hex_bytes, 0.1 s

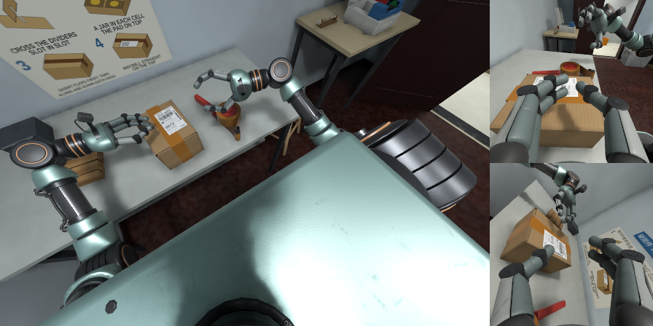R -125 361 402, -96 16 -21, -24 -86 45, 52, tips 0 -35 146, 12 34 147, -12 34 147. L -305 402 324, 76 25 60, 62 0 -79, 10, tips 0 15 146, 12 -12 147, -12 -12 147. Base. Camera 589, 0 90 44, 100 0 0

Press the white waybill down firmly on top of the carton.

80080080080080080096B8008008008008008008008008008147FD70F800800800CC380086A800800789801800795801800800800
